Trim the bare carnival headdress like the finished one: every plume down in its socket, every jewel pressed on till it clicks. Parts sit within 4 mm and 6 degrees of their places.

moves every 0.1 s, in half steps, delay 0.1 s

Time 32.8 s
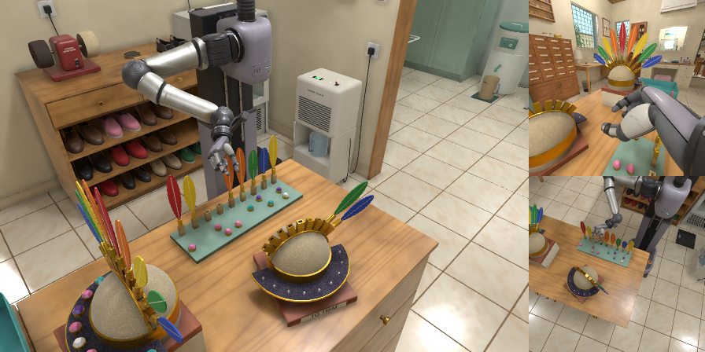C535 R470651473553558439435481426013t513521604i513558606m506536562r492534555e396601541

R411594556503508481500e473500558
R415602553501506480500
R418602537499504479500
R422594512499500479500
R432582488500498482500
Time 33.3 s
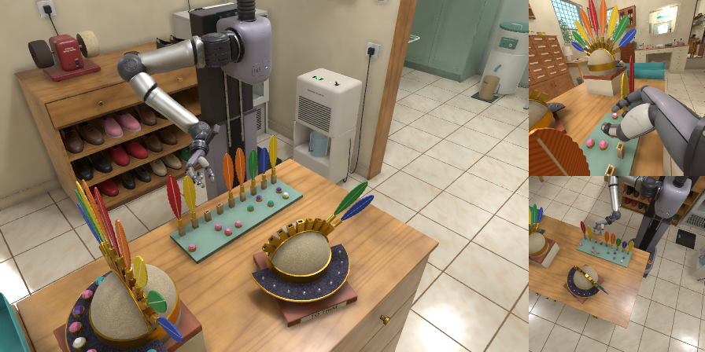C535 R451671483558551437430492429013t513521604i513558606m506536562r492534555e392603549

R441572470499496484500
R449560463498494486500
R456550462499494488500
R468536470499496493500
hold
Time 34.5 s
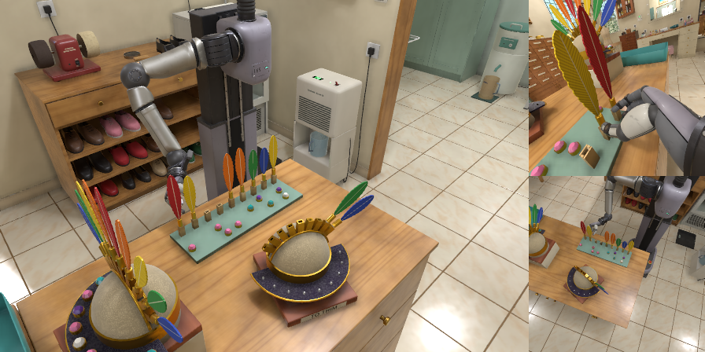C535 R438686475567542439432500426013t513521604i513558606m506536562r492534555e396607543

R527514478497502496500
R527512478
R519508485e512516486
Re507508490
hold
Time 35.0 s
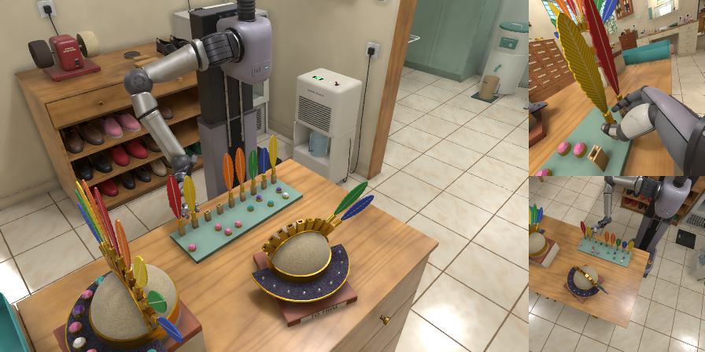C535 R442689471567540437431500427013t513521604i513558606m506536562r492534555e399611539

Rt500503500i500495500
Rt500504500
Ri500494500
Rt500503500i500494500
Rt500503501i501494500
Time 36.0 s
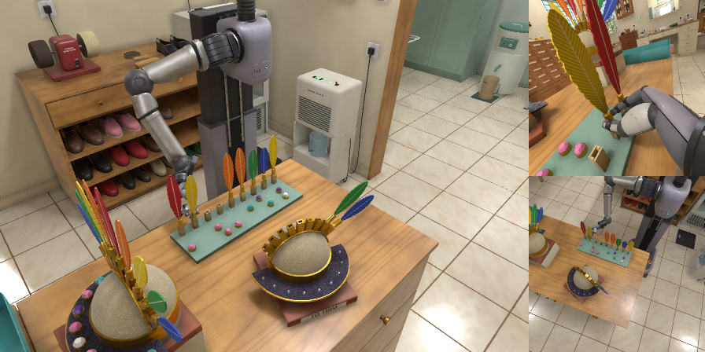C535 R442689471567540437431500427004t513527605i513549606m506536562r492534555e399610539

R500494500r500500497
R500476500t501511497i502488496m500500497
R504454502r500500498
R510436503500502500500m500500497r500500498
R516422504499502502500
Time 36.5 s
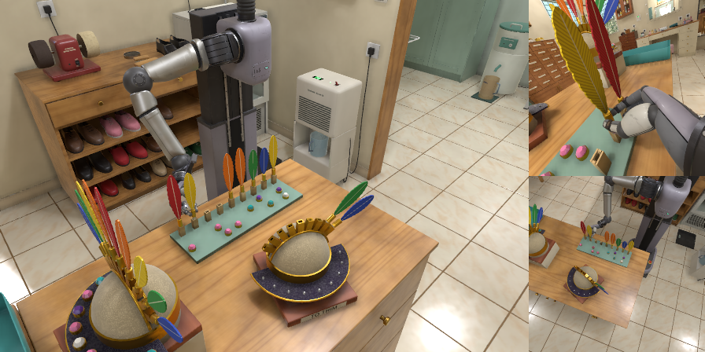C535 R442685471567540438431501427003t513527604i514548606m506537557r492534552e398606539

R534406504499504506500m500500497r500500498
R553394502500506509500
R574388500501508512500m500500498r500501498
R589392498502508514500
R597398495501510516500m500501499r500501498
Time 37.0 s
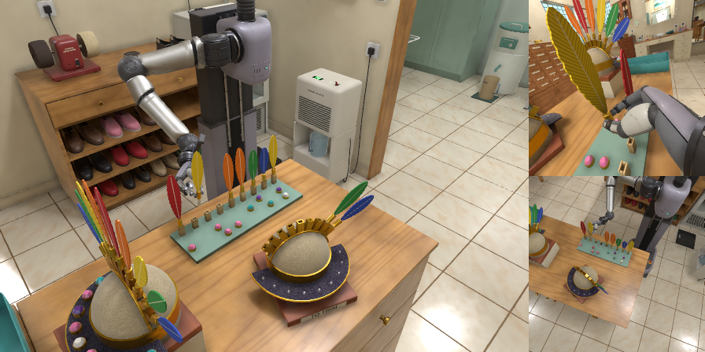C535 R451665471562544435428498430003t513527604i514548606m506537554r492535549e393601547

R605408493502510519500
R610418486500510518500
R616430478498510517500
R620448467494510517500
R623466457489512517500
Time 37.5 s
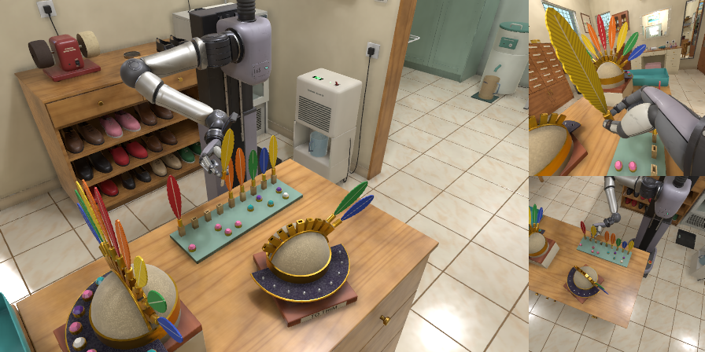C535 R473647468551551431424488436003t513527604i514548606m506538553r492535547e405600528

R622486445487512516500
R622502441484510514500
R624510442484510514500
R626512445484510514500
R627510448485510512500
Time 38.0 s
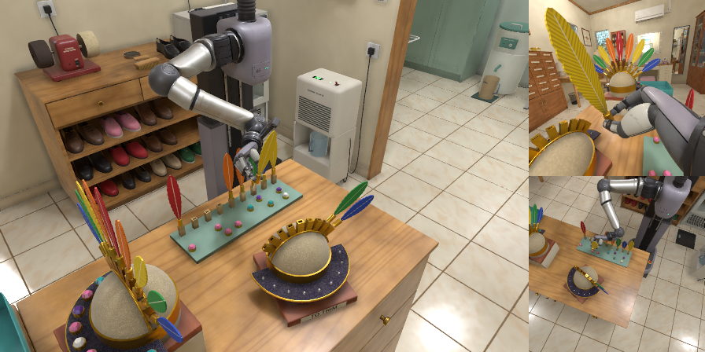C535 R498646456539549422421474444003t513527604i514548606m506538553r492535547e438597507

R627512448486508513500e651530480
R627512448486508513500
R623514448488510514500
R616514453489510512500
R604512459489508512500
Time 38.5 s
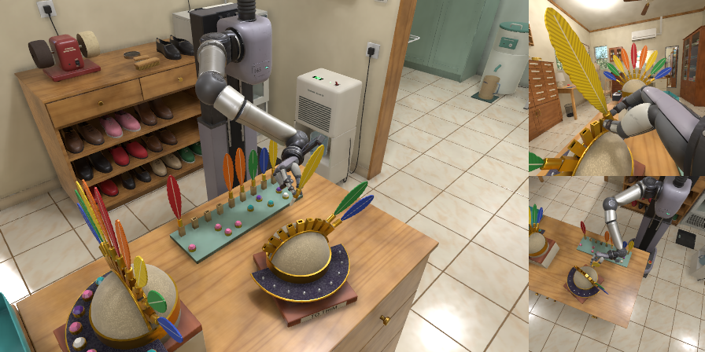C535 R524649444528544415421460453003t513527604i514548606m506538553r492535547e471603506

R584510467491506509500
R565508474494504508500t502512496r500501499
R539504486495502504500
hold
hold
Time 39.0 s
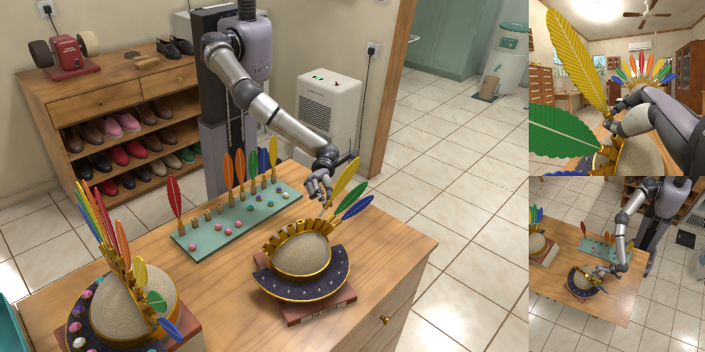C535 R539651437522541412421454459003t513527604i514548606m506538553r492536546e488610513

hold
hold
hold
R497498501500504496500
R495502502497508492500
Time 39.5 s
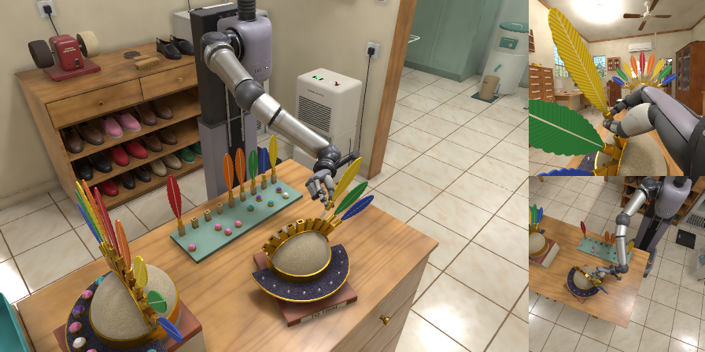C535 R539651437522541411421454459003t513527604i514548606m506538553r492536546e488610513

R495506502497510492500
R495508502
R494510499499504497500
R492512498
R489516499
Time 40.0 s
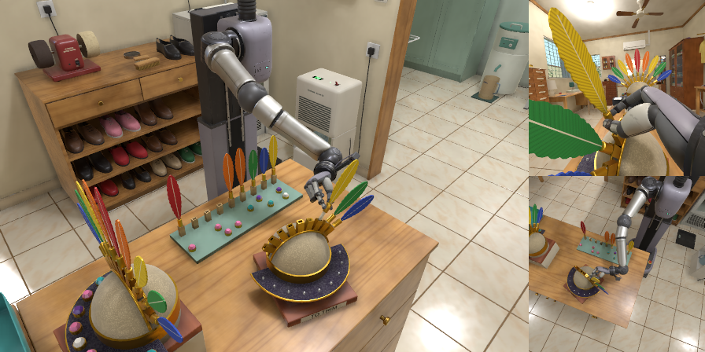C535 R537653436519539410418457463003t513527604i514548606m506538553r492536546e490613515

R489520499
R487522498
R487522498
R491514500
hold
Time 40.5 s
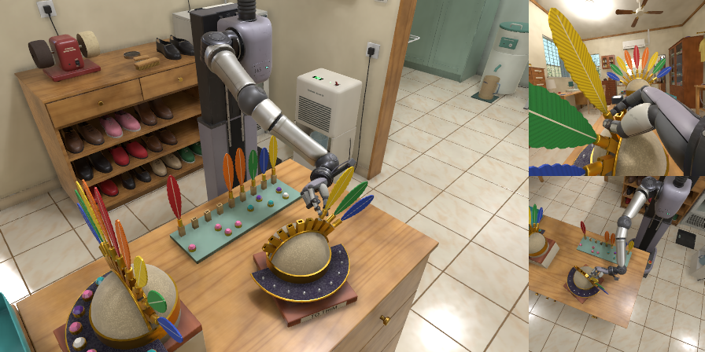C535 R535658436519539410418457463003t513527604i514548606m506538553r492536546e490616516

hold
hold
R501498503t502508498i501491497
Rt500503499i500497499
Rt500499500i500501500
Rt500498500i500502500
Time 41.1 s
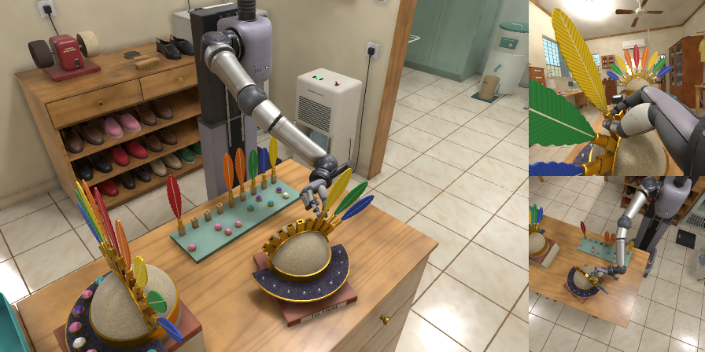C535 R535658435519539410418457463004t513526604i513549606m506538553r492536546e490616516

Rt500497500i500503500
Rt500496500i500504500
Rt500497500
Rt500499500i500504500m500500501r500499501
R499496506t500501500m500499505r500499504
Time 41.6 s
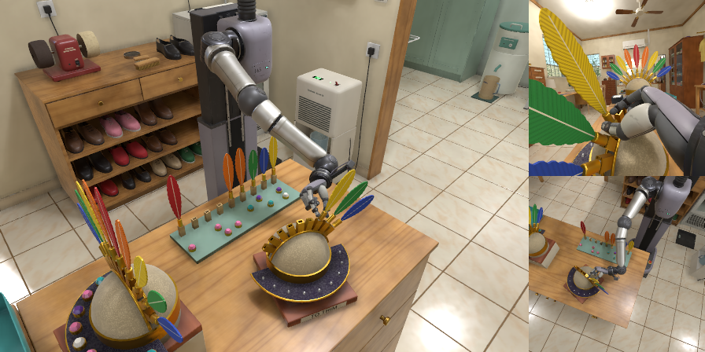C535 R535658436519539410418457463011t513522604i513554606m506538553r492536546e490616516

R494488526i499501500m500499506r500497505
R489478544m500499506r500498505
R490480542m500500502r500499505e476464477
R494486529m499500502e498458490
Rm499500502r500501503e521460502
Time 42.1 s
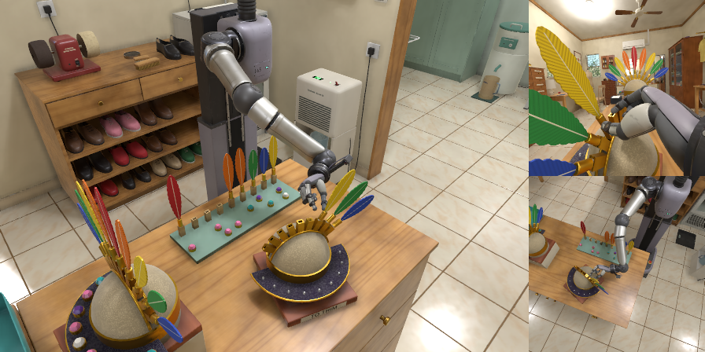C535 R533656441520539410418457463010t513523604i513555606m506536560r492533553e486610512

R502496505500500500500e532460507
Rm500500502r500500501e537462512
Re537466515
Re542468519
Re542468524
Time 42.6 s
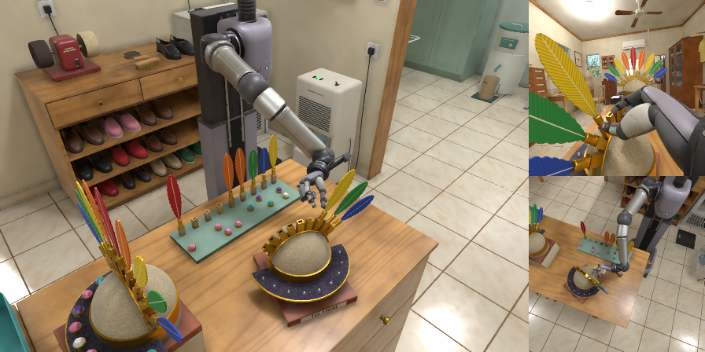C535 R533656442520539410418457463010t513523604i513555606m505536562r492534556e493603514

R495494506501498498500t499498500i500502499e538460522
R469486522506492496500
R440476539512484495500i500502500e474390489
R406472544519476494500t500499500e434372475
R384472538526470493500
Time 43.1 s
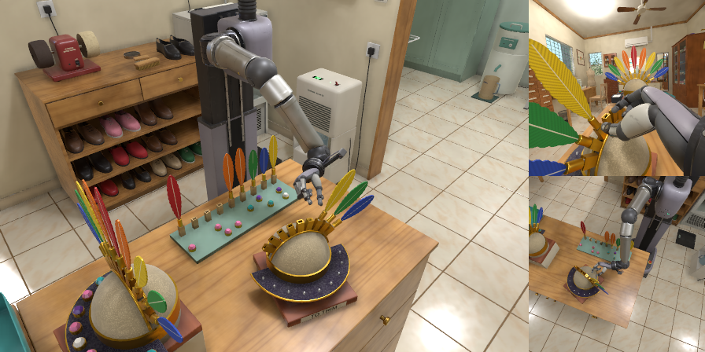C535 R528654445526542413419460456013t512521604i513557605m505536563r492534556e493586515

R373474534529466492500
R371476533531464491500
R368480538531462491500
R366486539530462489500
R365502541527460487500
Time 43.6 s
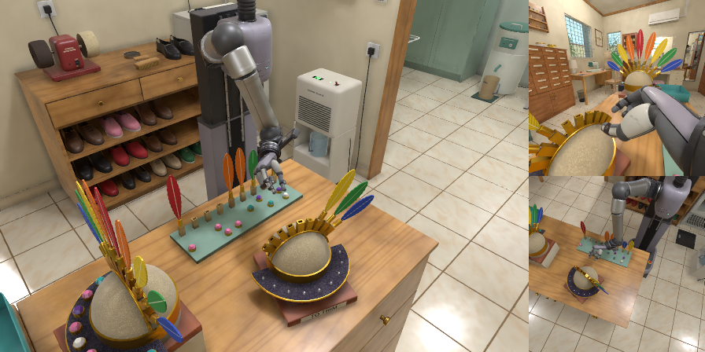C535 R502649452549556433432476431013t513521604i513558606m505536563r492534556e464564512

R367520540522460487500
R375544547518462487500
R385564554514466487500
R399580563509470487500
R412588572505474487500
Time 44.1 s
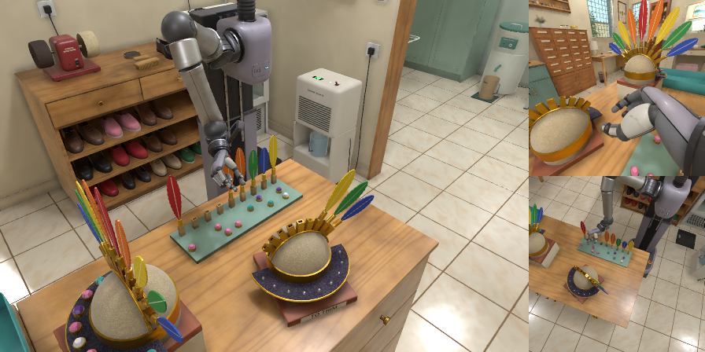C535 R475656462570558457452493413013t513521604i513558606m505536563r492534556e435566515

R427592582503474486500
R443592590501476485500
R461582590501478485500
R479570586498480486500
R491558579497482487500
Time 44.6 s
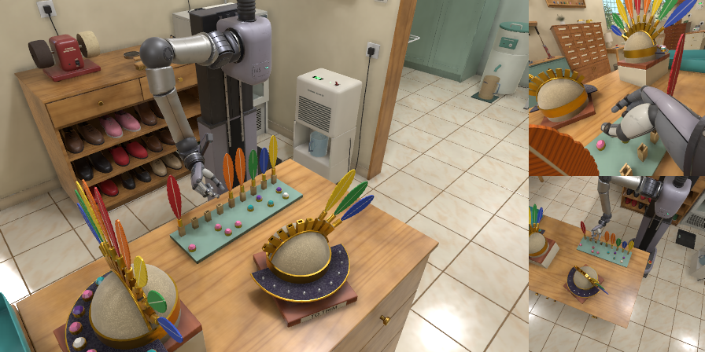C535 R462675480582550471467499406013t513521604i513558606m505536563r492534556e420585516

R500552574496484489500
R506544568498488490500
R508536560498490490500
R508524542499492493500
hold
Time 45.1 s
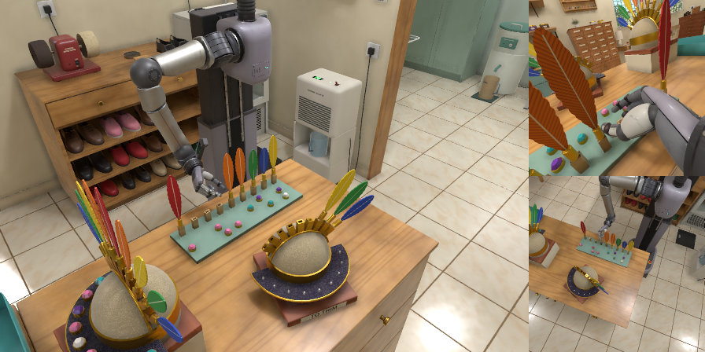C535 R462685494588543479477500403013t513521604i513558606m505536563r492534556e409599523

R503504508
hold
hold
hold
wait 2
R504500500
